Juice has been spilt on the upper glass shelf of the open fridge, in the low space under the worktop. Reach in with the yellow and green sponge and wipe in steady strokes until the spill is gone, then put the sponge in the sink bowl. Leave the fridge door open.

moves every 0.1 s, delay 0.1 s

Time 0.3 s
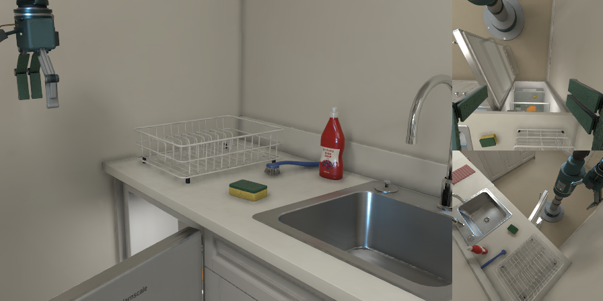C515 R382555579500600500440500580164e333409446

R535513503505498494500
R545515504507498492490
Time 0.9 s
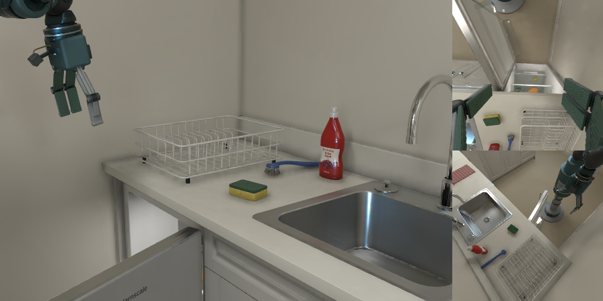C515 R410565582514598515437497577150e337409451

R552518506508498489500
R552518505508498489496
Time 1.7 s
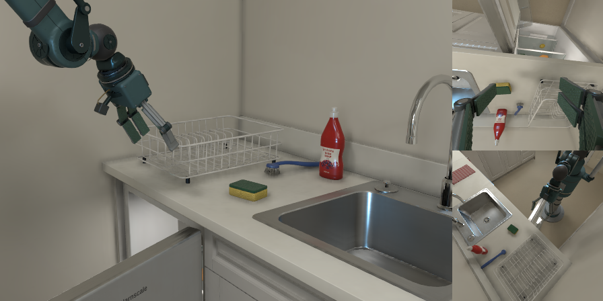C515 R456581588537584540430496572135e354413467

R551518505508499490500
R552518505507498490496
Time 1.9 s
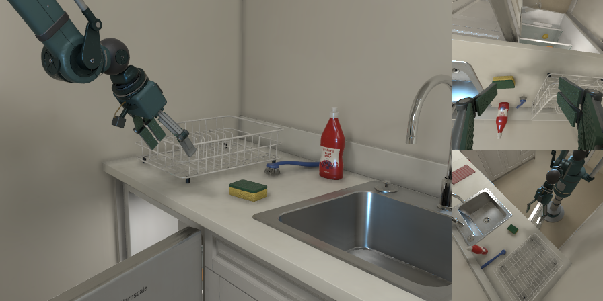C515 R467585589542579546429496571132e361416473

R552517505507498490500
R552518505508499490496
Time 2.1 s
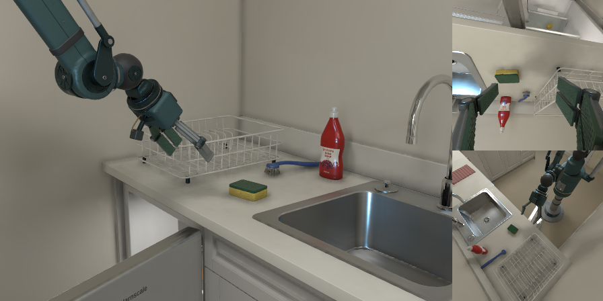C515 R478589590546573551428497569128e370420478

R551518505508499490500
R552518505507499491500
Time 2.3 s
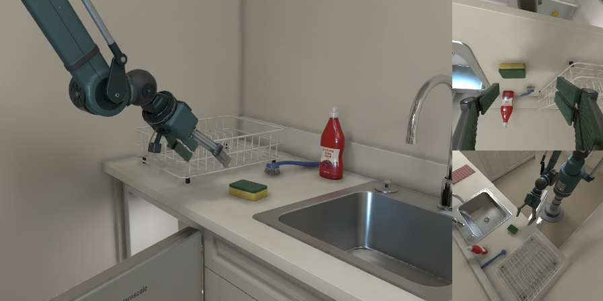C515 R489593591550566556427498568124e379424483

R545515504506499492500
R535512504505499494500
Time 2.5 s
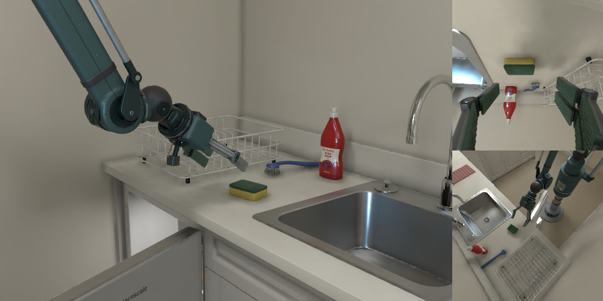C515 R501597592553560560426499567124e389430488

R521507502503499496500
R509503500501500498497
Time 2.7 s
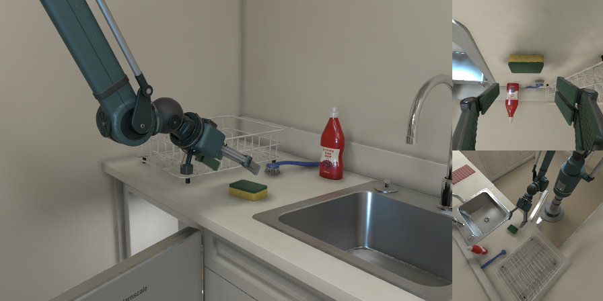C515 R507599593555555563425499566124e396435490

hold
hold
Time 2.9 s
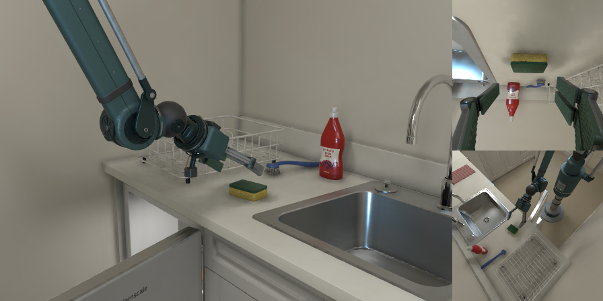C515 R508599593555554563425500566124e398436491

hold
R500500500500500500497
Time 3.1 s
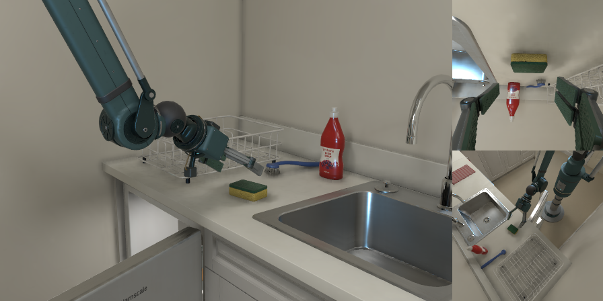C515 R508599593555554563425500566121e398436491

R500500500
hold
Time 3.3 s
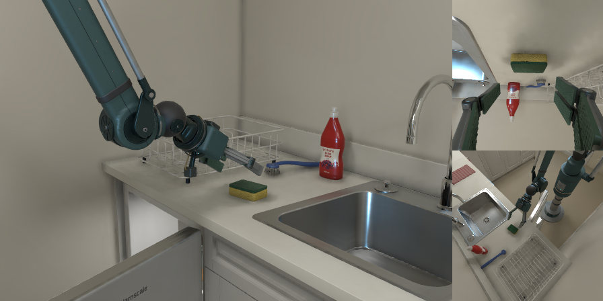C515 R508599593555554563425500566121e398436491

hold
R501501501
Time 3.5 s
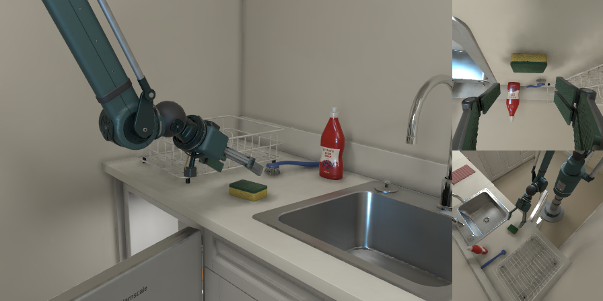C515 R508599593555554563425500566121e398436491

R504508506
R509516511
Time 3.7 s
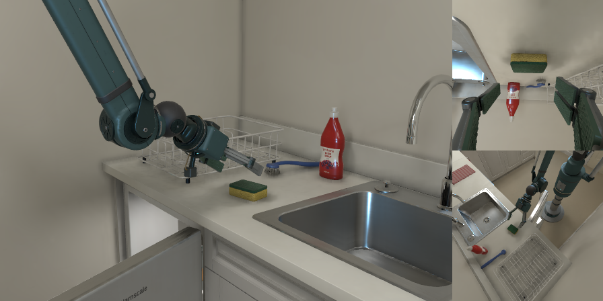C515 R508600594555554563425500566121e398437491

R512524515
R512527515
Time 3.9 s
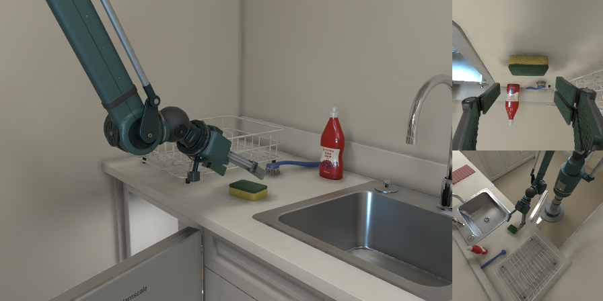C515 R511604597556554563425500566121e401439494

R510525512
R507519507
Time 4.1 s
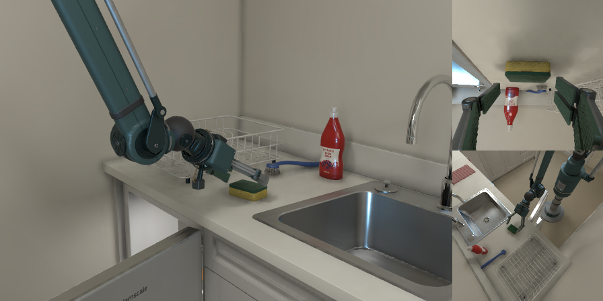C515 R513610600556554563425500566121e405445498

R503510503
hold
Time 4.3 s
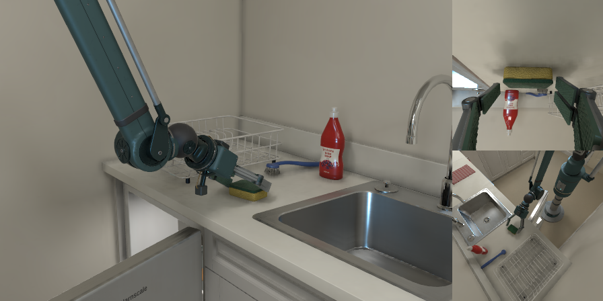C515 R515614601556554563425500566121e409448501

hold
R500500500499500500460
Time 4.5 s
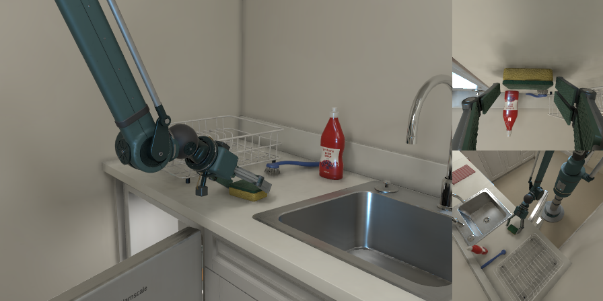C515 R515614601556554563425500566121e409449502

R500500500500500500460
R500499500500500500460
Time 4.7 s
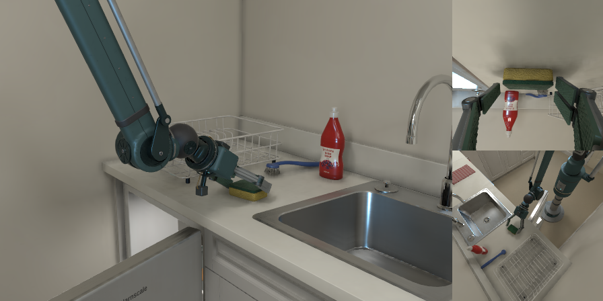C515 R515614601556554563425500566121e409449502

R500500500
hold
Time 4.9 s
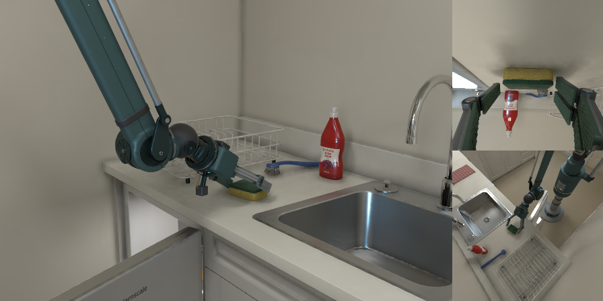C515 R515614601555554563425500566117e409449501

R500500500500500500463
hold
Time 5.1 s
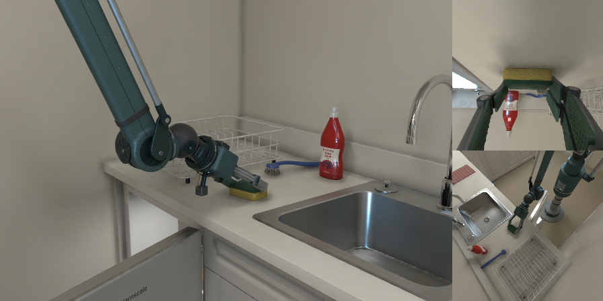C515 R515614601556554563425500566080e409449502

hold
hold
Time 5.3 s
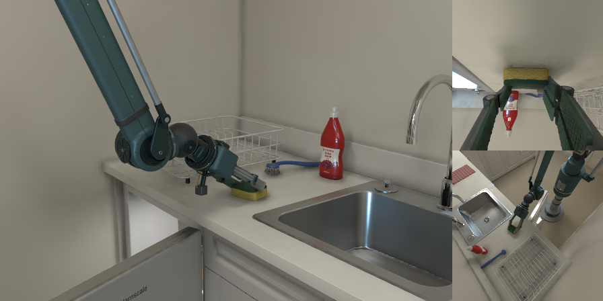C515 R514614601555554563425500566073e409449501

hold
R497488497
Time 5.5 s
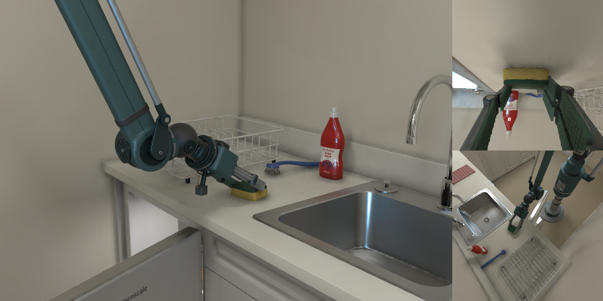C515 R514614601555554563425500566073e409449501

R492475494
R481471490500501501500
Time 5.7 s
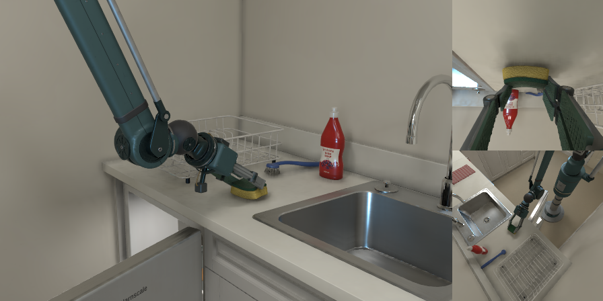C515 R513610601555555563425500566073e407447500

R471475490499502501500
R459483488499502500500
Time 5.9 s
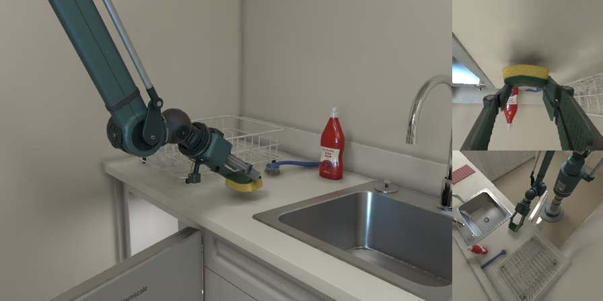C515 R509604598555556562425500567073e402441497

R451492489499502501500
R449498489499503502500
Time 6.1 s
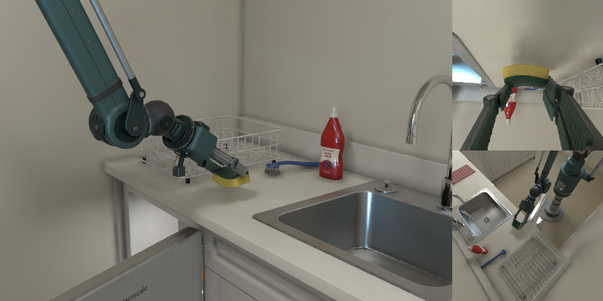C515 R499601595556557560427500568073e395436494

R447498490498503502500
R447499494498502502500
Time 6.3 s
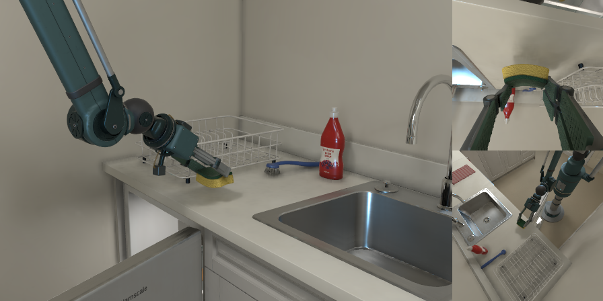C515 R487600593557558559428500570073e389432493

R446500498498502502500
R447501504498502503500
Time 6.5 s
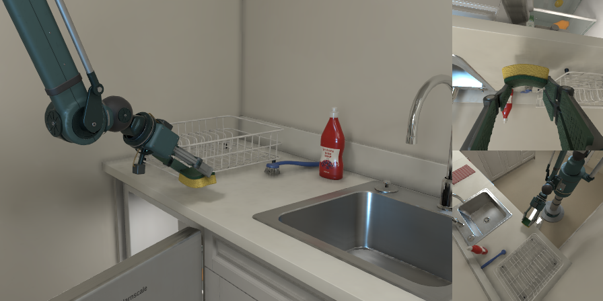C515 R476600591558559557430500571073e382429492

R447500510497502503500
R449501516497503503500
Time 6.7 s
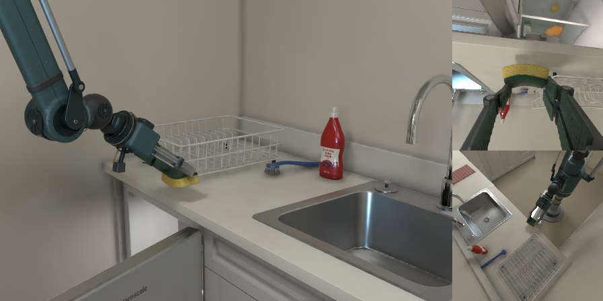C515 R464600592558561555431500573073e376427493

R450501521498503503500
R453502526499502503500
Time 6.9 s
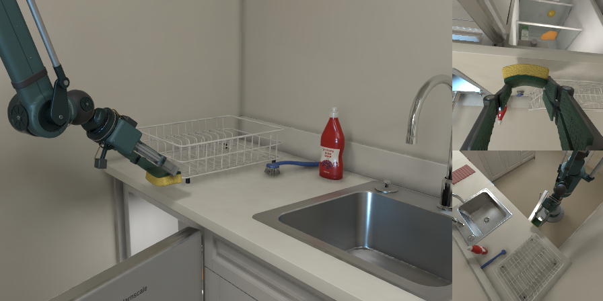C515 R453600596559562552434501575073e369425494

R455503530499501503500
R456503533498501503500
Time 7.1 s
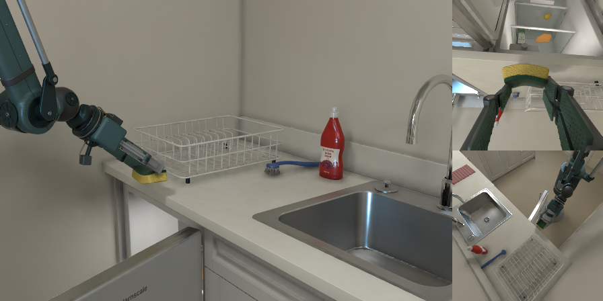C515 R442600602559564550435500576073e363425497

R459503532498502503500
R466502527
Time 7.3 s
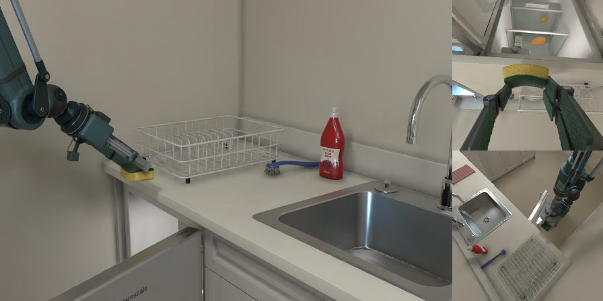C515 R433601609559565547437501578073e358425500

R475502519500500502500
R487501510
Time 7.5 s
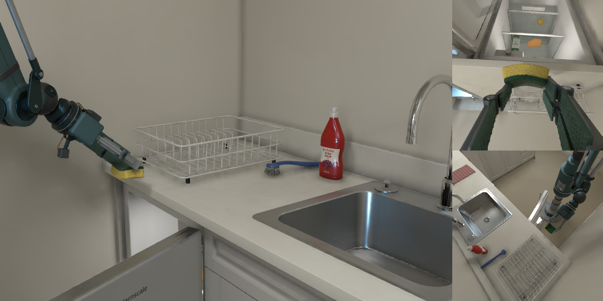C515 R426601614559566546438501579073e354426503

R496501504
hold
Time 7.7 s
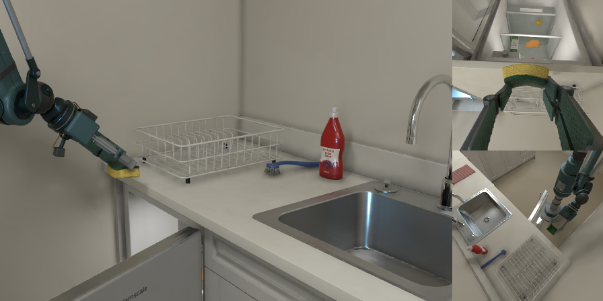C515 R424601615559566546438501579073e353426504

R500500500500499501500
hold
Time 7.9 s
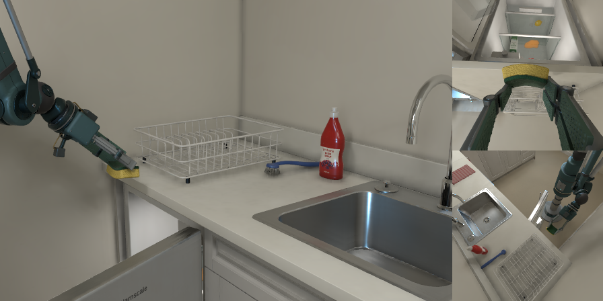C515 R424602615559567546438500578073e353426504

hold
R500503500e500503500
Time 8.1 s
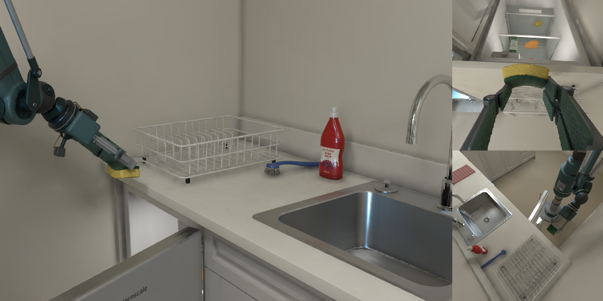C515 R424601615558567546438500578073e353426504

R500509500e500509500
R500515501e500515500
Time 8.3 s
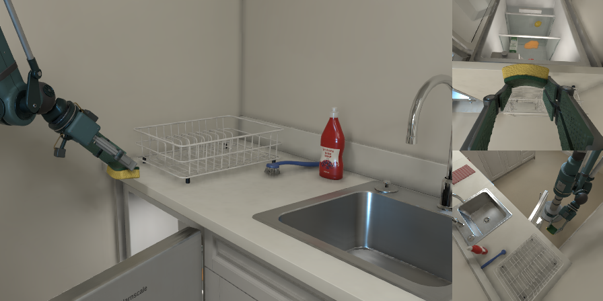C515 R424603615558567546437500578073e353427504

R500520501e500520502
R500524500e501523503
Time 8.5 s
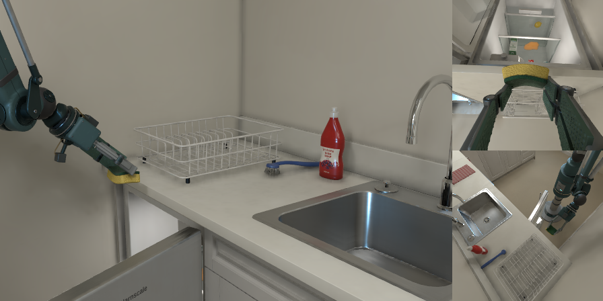C515 R424607616558567546437500578073e353430504

R500525500e501524504
R500524500e501523503
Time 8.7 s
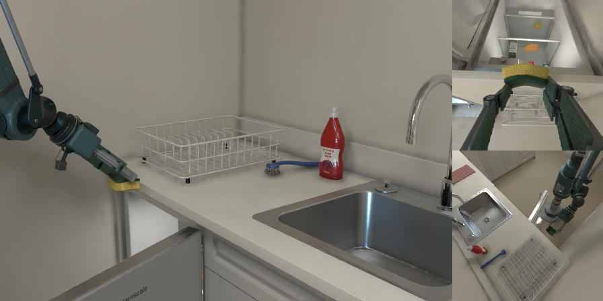C515 R424612616558567547437500578073e354435505

R499522500e500521501
R500520500e500520501
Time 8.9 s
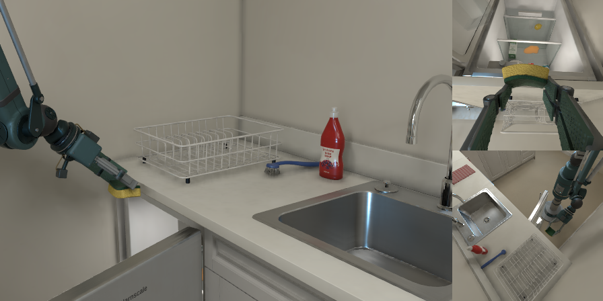C515 R424618616558567547437500578073e354440505

R500520500e500520499
R500521500e500520500
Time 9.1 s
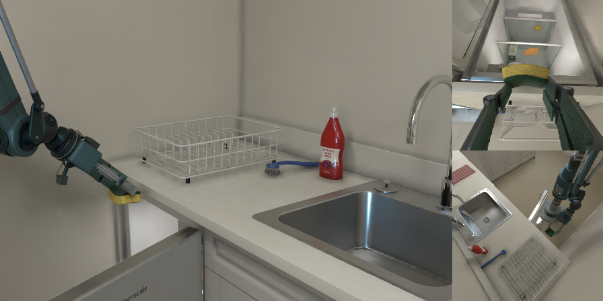C515 R424622616558567547437500578073e354445505

R500519500e500519500
R500519500e500520499
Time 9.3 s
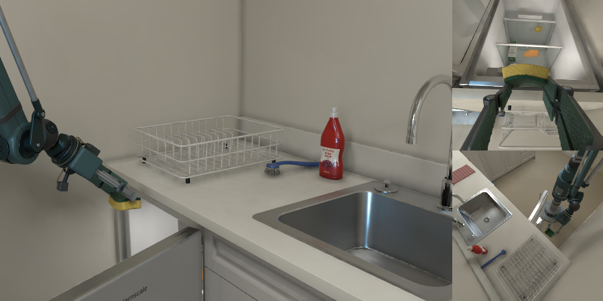C515 R424627616558567547437500578073e354449506

R500521499e499521499
R500520500e500521500
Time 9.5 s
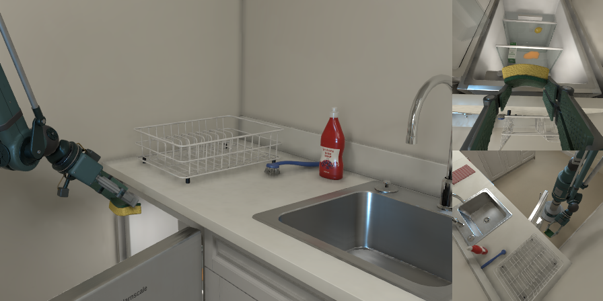C515 R424631616558567546437500578073e354454505

R500521500e500521500
R500521500e500521501
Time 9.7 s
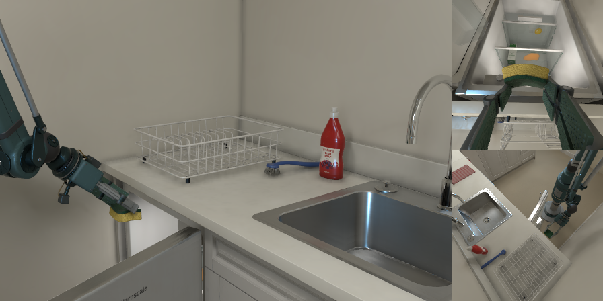C515 R424636615558567546437500578073e354458505

R500517500e499519497
R499511500e497514494
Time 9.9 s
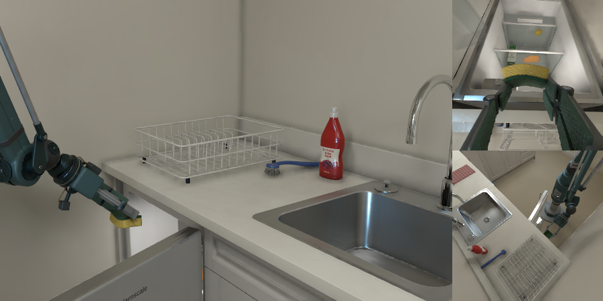C515 R424640616558567546437500578073e354463505

R500505500
hold
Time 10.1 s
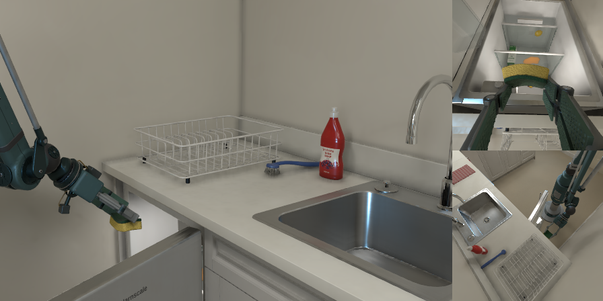C515 R424642616558567546437500578073e353467504

hold
hold
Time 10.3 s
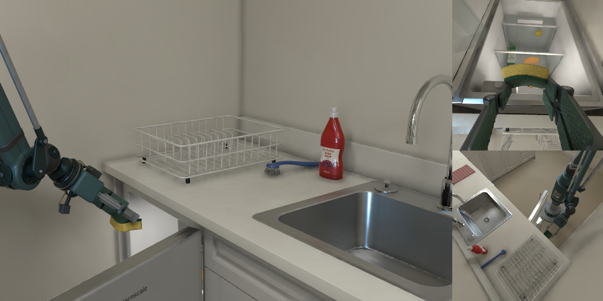C515 R424642615558567546437500578073e353467503

hold
R505509509500501499500
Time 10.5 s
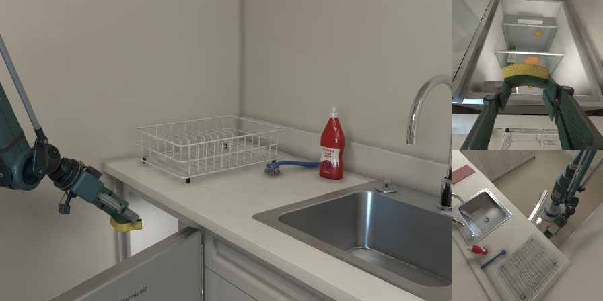C515 R424642615558567546437500578073e353467504

R511519518501502499500
R516529528501502499500
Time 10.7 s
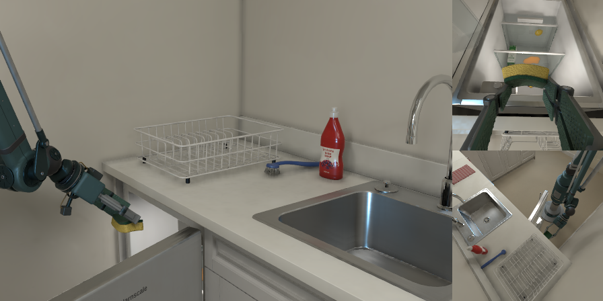C515 R425645618559566546438500579073e354468506

R518533531501503498500
R520537535501503498500
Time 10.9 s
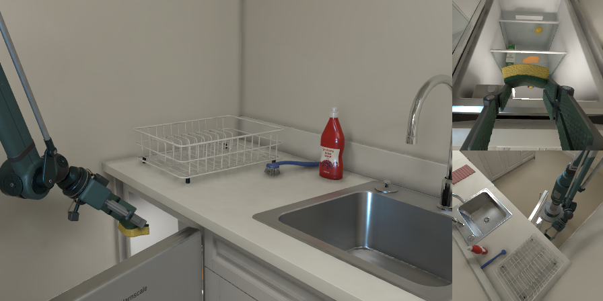C515 R429651624560565546439500580073e357474514

R520535534501503498500
R521535533501503498500
